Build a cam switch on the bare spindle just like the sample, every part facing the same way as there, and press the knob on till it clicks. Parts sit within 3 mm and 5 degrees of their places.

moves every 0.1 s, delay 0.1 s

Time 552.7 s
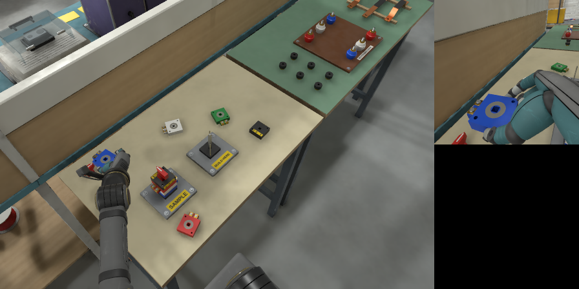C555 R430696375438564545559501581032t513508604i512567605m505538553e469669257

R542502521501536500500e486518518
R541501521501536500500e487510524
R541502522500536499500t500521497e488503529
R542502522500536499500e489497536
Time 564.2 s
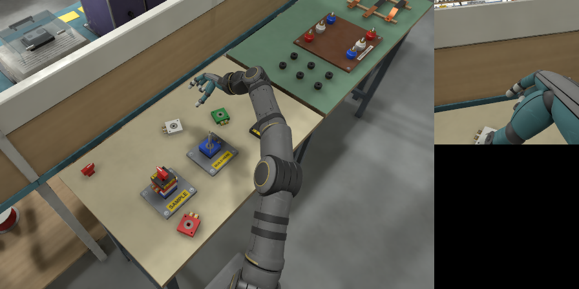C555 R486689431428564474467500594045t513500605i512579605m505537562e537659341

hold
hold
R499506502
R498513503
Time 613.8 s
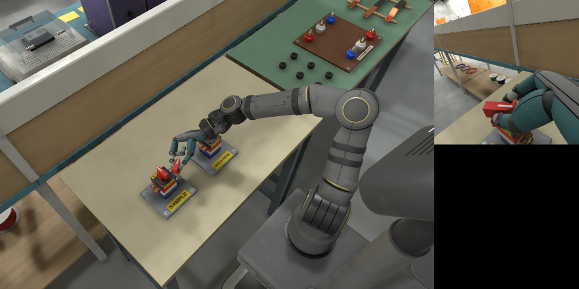C555 R480696370473556422405500532002t512530604i515550606m506538553e583640376

R555549489500491500500
R547555491500492500500
R540557492500492500500
R527550495500494499500
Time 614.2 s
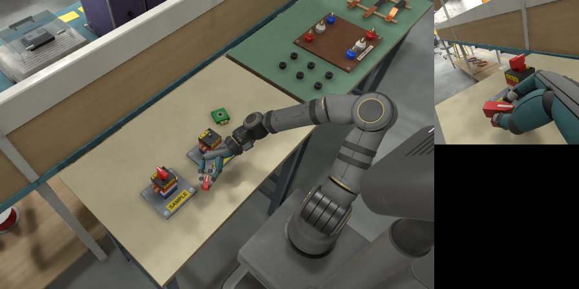C555 R500715365482556419402500522002t512530604i515550606m506538553e596648380

R515539497500496499500
R505523499
Rt503513496
hold
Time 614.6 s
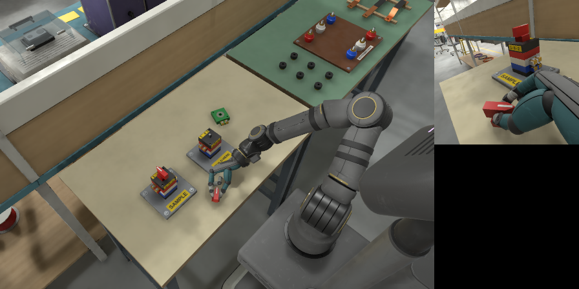C555 R504726364485556418402500518002t512530604i515550606m506538553e597653384

R500499501
hold
R500500501
R500502501501502498500
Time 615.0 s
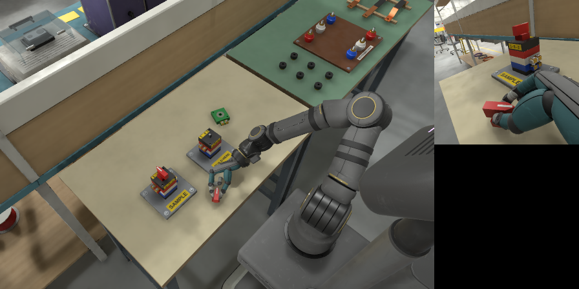C555 R504726364485556418402500518002t512530604i515550606m506538553e596653384

R500504501501505495500
R501504501501508493500
R501505501501508493500
R500505501501506495500
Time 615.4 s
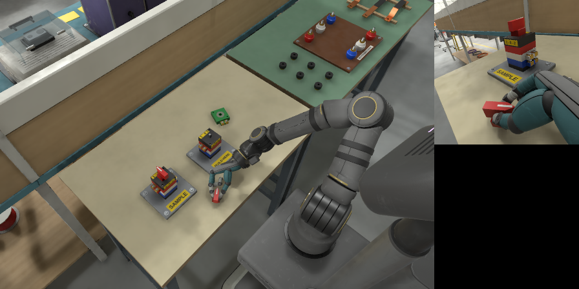C555 R504727365483558420403506524002t512530604i515550606m506538553e596652383

R500505501
hold
R500502501
Rt504513496i500486495
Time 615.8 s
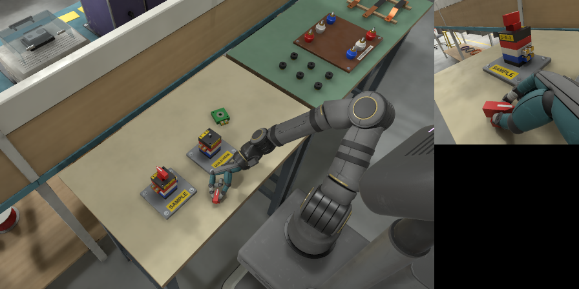C555 R504729365482559421404509528002t512530604i515550606m506538553e596650382

hold
hold
Rt502507498i501493498
R500500501500500500500t500501500i501500500
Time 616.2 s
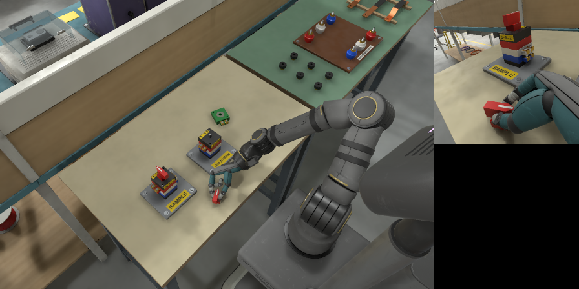C555 R504729365482559421404508528002t513529605i513550606m506538553e596650382

Rt500499500i501501500
Rt500499500i500502500
Rt500498500i500502500
R500499501t500497500i500503500
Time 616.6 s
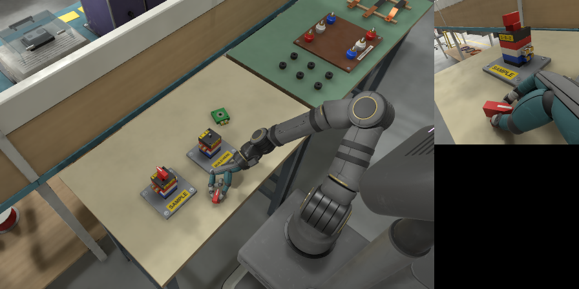C555 R504729365482559421404508528005t512527605i514552606m506538553e596650382

R502494507t500492500i500507500m500499504
R503487515m500500505
R505474524i499504500m500500505
R505462527m500500505
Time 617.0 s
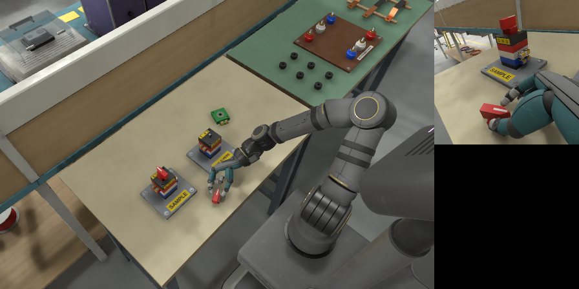C555 R505726368482559421404508528015t512521605i514558606m506537557e596649381

R504449521m500499504
R502441510m500499503
R500439501
R499443498m500500501
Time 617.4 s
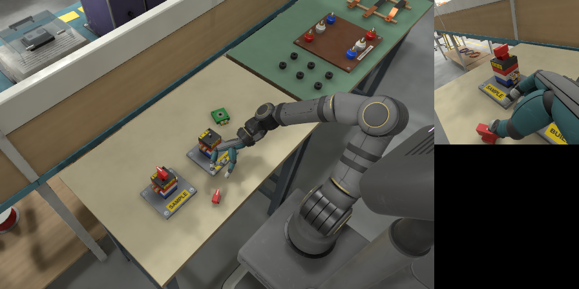C555 R506709374482559421404508528016t512519605i513559606m506536561e596641371

R499456498
R500469499
R500483500
hold
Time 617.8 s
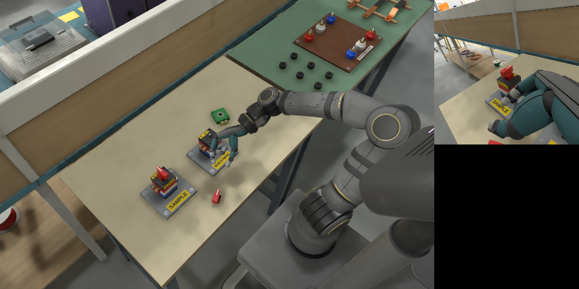C555 R506694374482559421404509528016t512519605i513559606m506536562e595635360

hold
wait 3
R499500501
hold
hold
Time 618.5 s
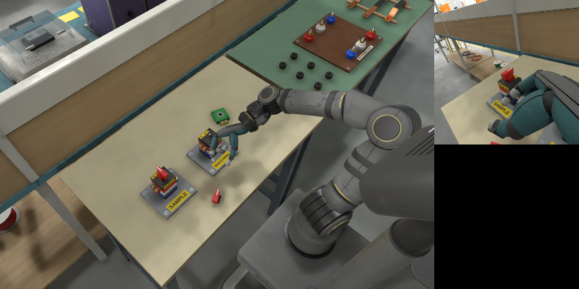C555 R506693374482559421404508528016t512519605i513559606m506536562e596635359

hold
B500501500
B499506500
B498516500
B496528500
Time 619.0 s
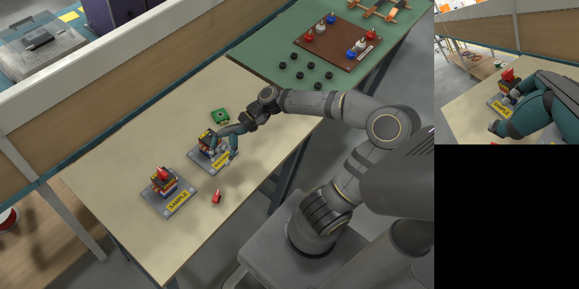C555 R506693373482558421404508528016t512519605i513559606m506536562e594635357

B495540500
B493550500
B492559500
B491565500
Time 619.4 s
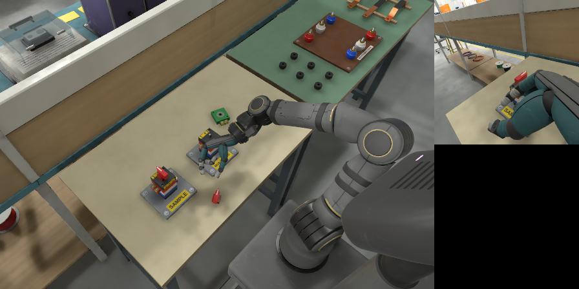C555 R497693362482559421404508528016t512519605i513559606m506536562e587635347

B491570500
B491572500
B491571500
B491569500
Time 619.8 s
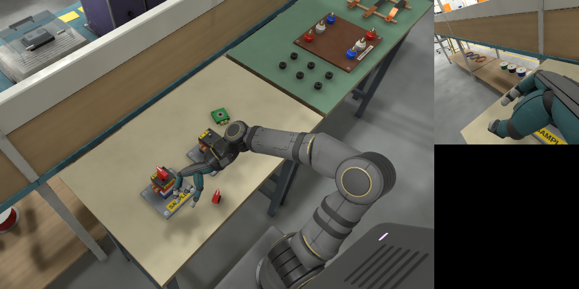C555 R479693336482559421404508528016t512519605i513559606m506536562e566635319

R500500501 B491564500
B492558500
B494549500
B495538500
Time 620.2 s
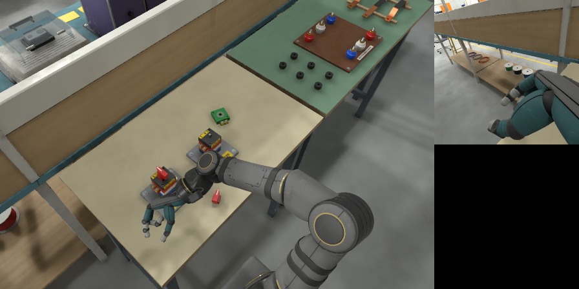C555 R466693318482559421404508528016t512519605i513559606m506536562e555635304

B496526500
B498514500
hold
hold
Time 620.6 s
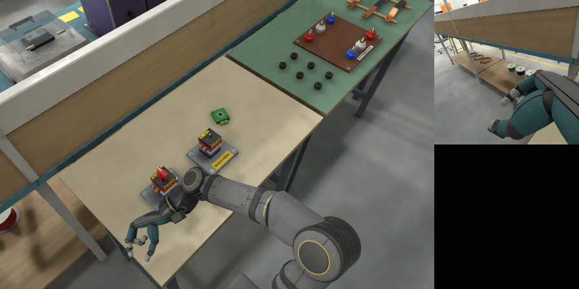C555 R459693308482559421404508528016t512519605i513559606m506536562e548635294

hold
hold
hold
hold
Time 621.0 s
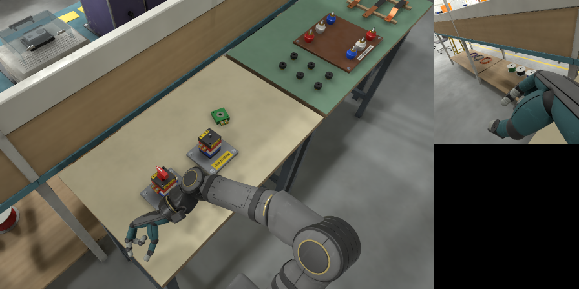C555 R459693309482559421404508528016t512519605i513559606m506536562e548635294

R501496504
R502491509
R504480519
R505474526
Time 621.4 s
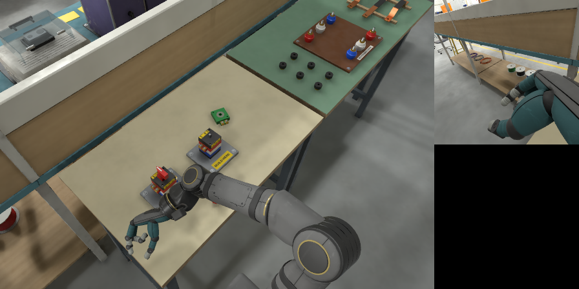C555 R459691310482559421404508528016t512519605i513559606m506536562e548635294

R504481523
R502495515
hold
R500503502
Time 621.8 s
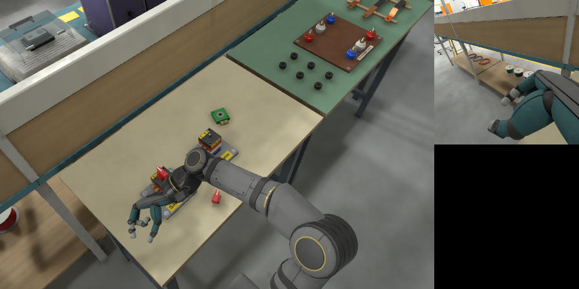C555 R461686317482559421404509528016t512519605i513559606m506536562e547635296

R500501501
hold
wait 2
R500500499499499500500
R501500495498498501500e498498498
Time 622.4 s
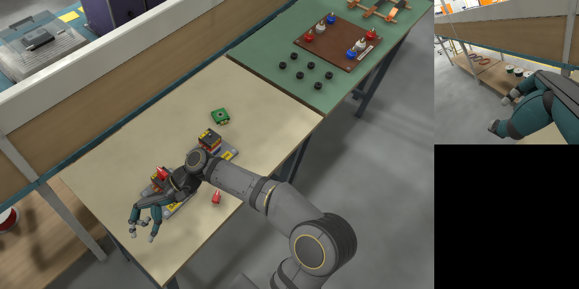C555 R461687318482559421404508528016t512519605i513559606m506536562e547635296

R502501488496496502500e496497497
R504501481493494504500e494496496
R506501475490492506500e493496497
R508498472487491509500e492496496
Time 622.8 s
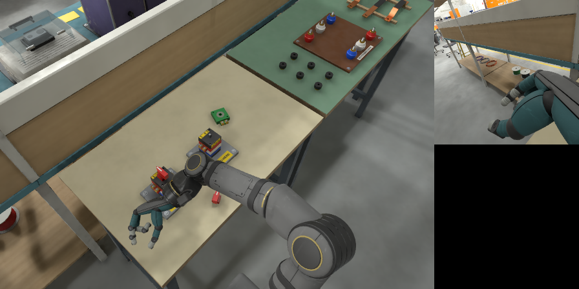C555 R462687312485552416402506521016t512519605i513559606m506536562e546634295

R508495469484491512500e490495496
R509492468482492516500e487494495
R508489471482495520500e485493493
R508487477483501524500e482492491
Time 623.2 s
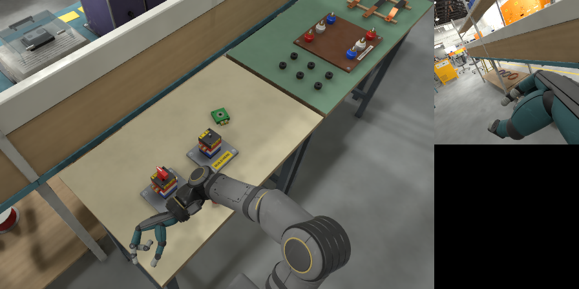C555 R465684301487535407401494512016t512519605i513559606m506536562e543633294

R505488489486511527500e479492488
R502495506492523525500e473490485
R499510527504535516500e468490480
R499528548517543501500e464490475
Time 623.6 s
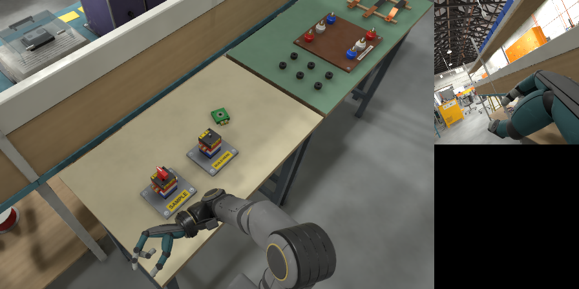C555 R465681300458515410413465535016t512519605i513559606m506536562e532629288

R506541567527547485500
R521545583533548472500
R542536595536550464500e464498459
R565517600538552460500e466501453
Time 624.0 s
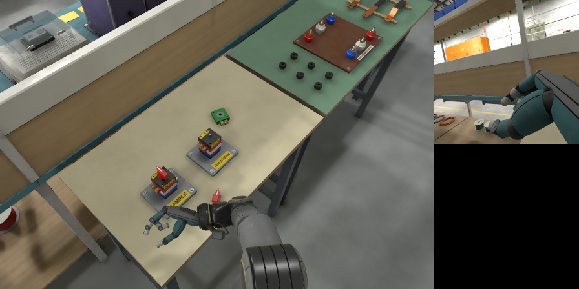C555 R468695323429548449431465564016t512519605i513559606m506536562e523627281

R587490597539554461500e470505446
R604461585540556463500e473510440
R606442565536556467500e480514438
R583442541527549472500e491515442
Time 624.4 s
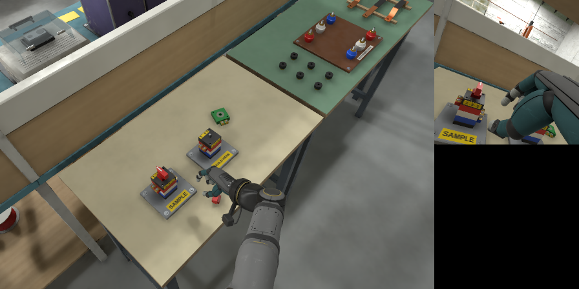C555 R504689360458585532467453582016t512519605i513559606m506536562e511629259

R539462522514537479500e504513454
R487491510503523483500e514509469
R444513500498512484500e521504483
R415523487498503483500e524499493
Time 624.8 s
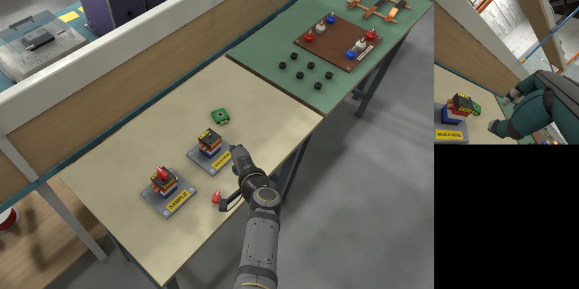C555 R512681366489586550485449585016t512519605i513559606m506536562e512632248

R403521471503498484500e525497499
R402513458509495487500e524496503
R410501449515495495500e522496506
R425490446517499507500e521496510
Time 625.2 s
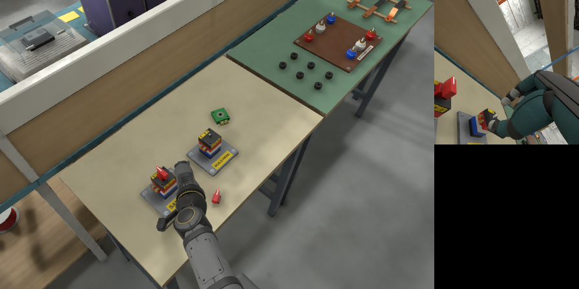C555 R480688356505584554474449582016t512519605i513559606m506536562e521632246

R448481452514507523500e520495515
R477478468507519539500e517493521
R507482490500532550500e512492527
R531491508495542555500e506492529
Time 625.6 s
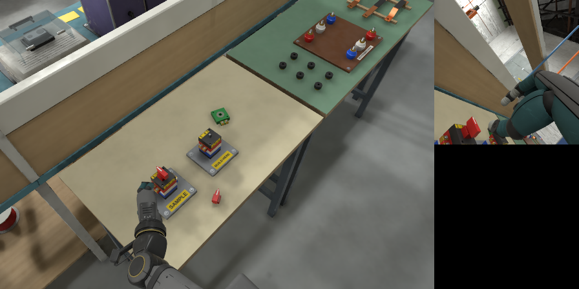C555 R462681341489574566501433575016t512519605i513559606m506536562e528630251

R546500518493547553500e501493529
R553507519493549547500e498494527
R553511514495548540500e496495525
R550513508497547532500e495497522
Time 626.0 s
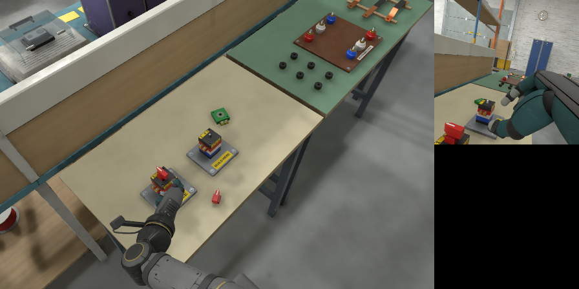C555 R479681346482568571579467551016t512519605i513559606m506536562e529627262

R545513503500543526500e493498520
R540512500501539520500e493498517
R534510497502534515500e493498514
R528508496502529511500e494499512
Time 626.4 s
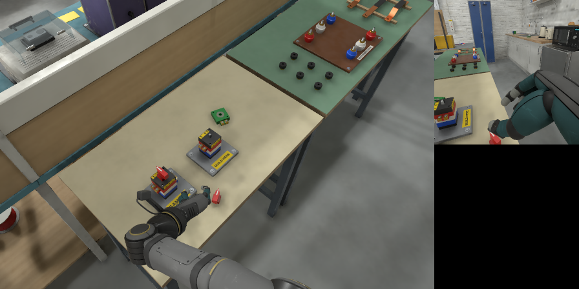C555 R492685346497564576599490513016t512519605i513559606m506536562e528627267

R521506495502523508500
R515504496501517505500
R509502498501511503500
hold
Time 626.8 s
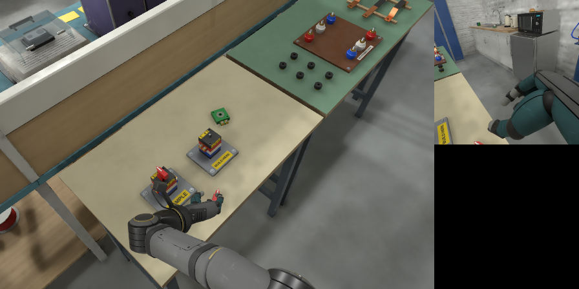C555 R500687343511563577599499486016t512519605i513559606m506536562e527626270

hold
R501500501
hold
hold
R500508502
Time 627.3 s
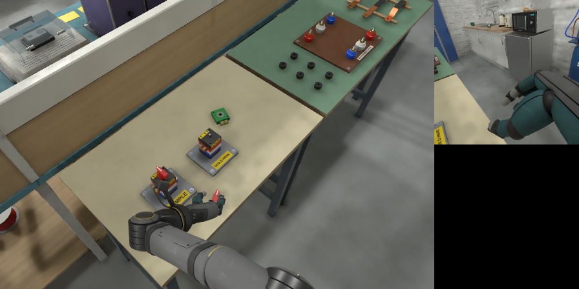C555 R500687343513563577598500483016t512519605i513559606m506536562e526626271

R500519504
R501538507
R501554510
R502565513
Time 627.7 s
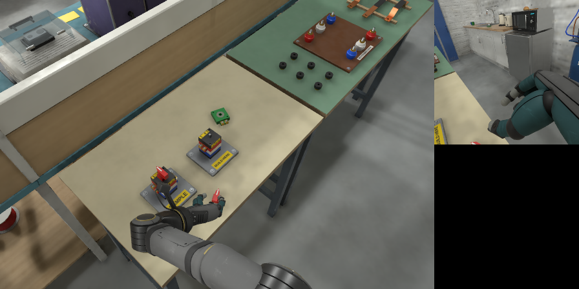C555 R501693344513563577598500483016t512519605i513559606m506536562e523626273

R502566514
R503554516
R503538516
R502520512
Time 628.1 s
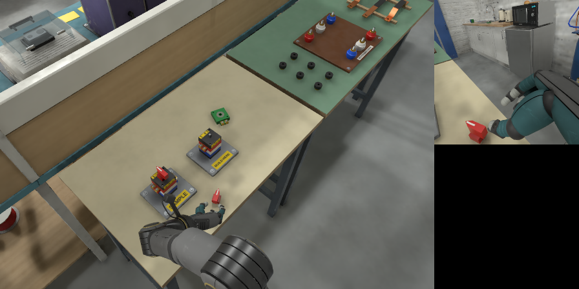C555 R501715349514562577598500482016t512519605i513559606m506536562e509629284

hold
hold
hold
R500504507499502500500
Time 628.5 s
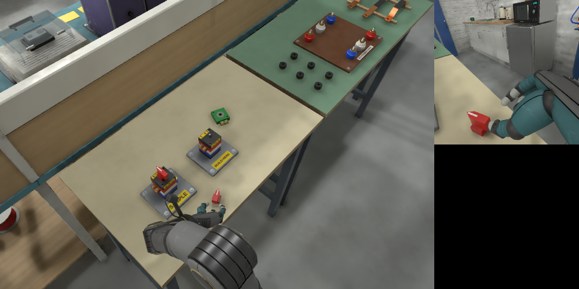C555 R502720352514563577598500483016t512519605i513559606m506536562e505631288

R501510514499505500500
R502519525499508500500
R503523530500509500500
R504520527500507500500
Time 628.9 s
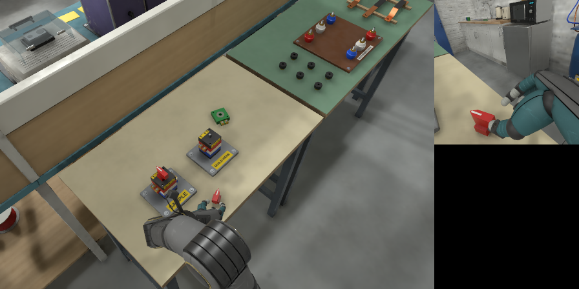C555 R502724357518563575597500476016t512519605i513559606m506536562e500635295

R503513517
R502506508
hold
hold
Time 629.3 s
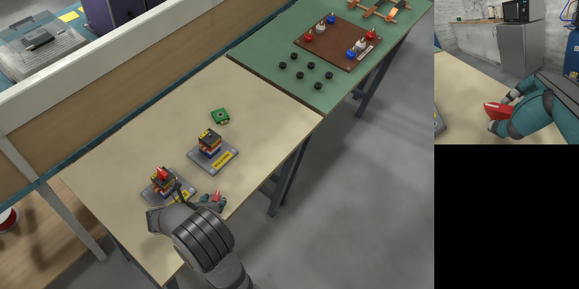C555 R504729363522563574596500472016t512519605i513559606m506536562e497638299

hold
Rt501504500i500495500
Rt500506500i500493500
Rt500506500i500493500
Rt500505500i500492500
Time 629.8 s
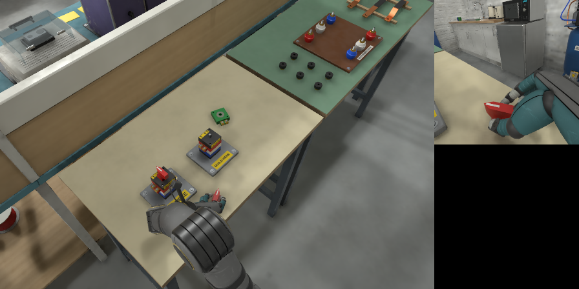C555 R504729363522563574596500472011t513522605i513555606m506536562e497638299

Rt500505500i501493500
Rt500505499i501492499
Rt500503499i501495498
Rt501508497i502490496m500500499
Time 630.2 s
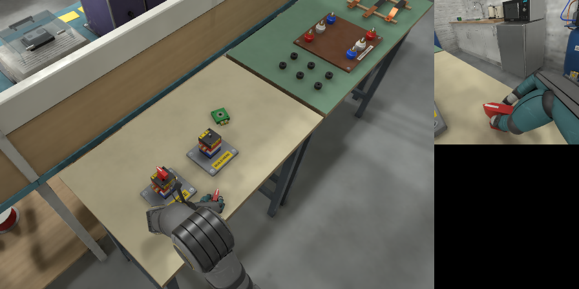C555 R504729363522563574596500472004t513526605i513549606m506536562e497638299

Rt501514495i502486494m500500497
Rt501516495i502486495
R500498500t502515495m500500497
R500492500500499500500m500500497
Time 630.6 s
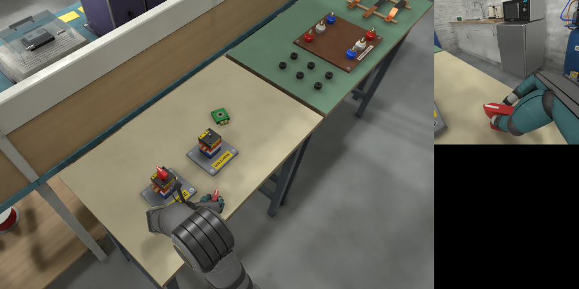C555 R504729363522563574596500472003t512527604i513547606m506537559e497638299

R500483502500497500500
R500469513500488500500
R500459526500478500500m500500497
R499458539501470500500
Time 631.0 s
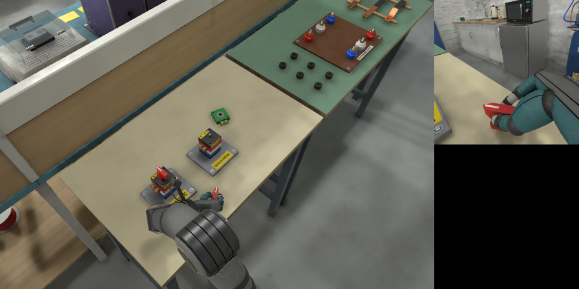C555 R503722365516563576598500480002t512527604i513548606m506537557e503634294

R498464545501467500500
R498471549501465500500m500501498
R497473549501465500500
R498474549501464500500
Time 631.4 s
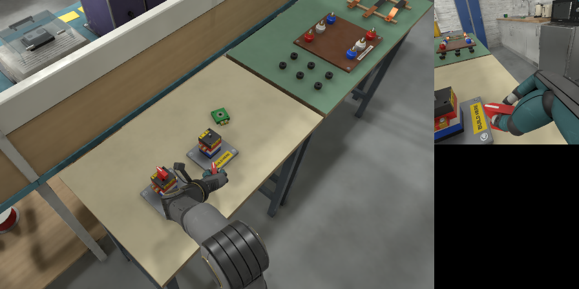C555 R502710381485563576598500519003t512527604i513548606m506537554e513629288

R497473550501465500500
R497472553500465500500
R496473553500467500500
R498488542500473500500
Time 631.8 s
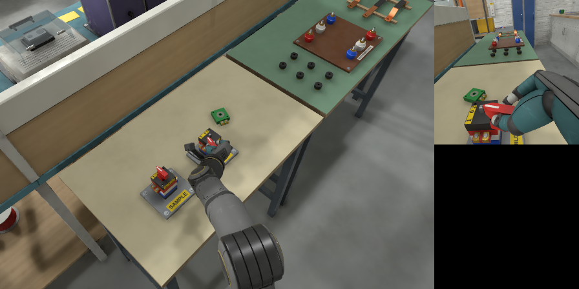C555 R500701396459562566585500553003t512527604i513548606m506538553e516629289

R500504526500481500500
R500510512
R499505505500496501500
hold
